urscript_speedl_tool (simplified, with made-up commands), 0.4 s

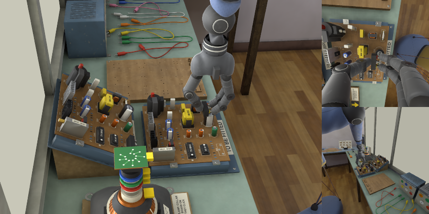R 146 714 880, 0 100 1, 99 0 11, 18, tips 0 -21 176, 15 19 178, -15 19 178. Base. Camera 1591, 2 64 77, 100 -3 0

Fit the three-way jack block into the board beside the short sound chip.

speedl(in_tool([-0.200, 0.068, 0.042, 0.00, 0.00, 0.00]), a=5)
rq_move(250)
set_thumb([0.000, 0.000, 0.000])
set_index([0.000, 0.000, 0.000])
set_middle([0.000, 0.000, 0.000])
set_base([0.000, 0.000, 0.000])
